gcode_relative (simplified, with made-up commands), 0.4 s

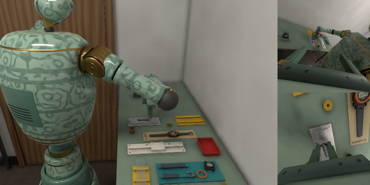R 361 -344 851, 0 0 -100, -88 -47 0, 24. L 350 212 1220, -12 -95 -30, -92 -1 39, 110. Base. Camera -622 -736 1499, 82 38 -43, 43 -90 0

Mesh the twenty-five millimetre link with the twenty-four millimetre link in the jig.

T1 G91 G1 X-1.1 Y2.0 Z-11.5 A0.0 B0.0 C0.7 S21.0
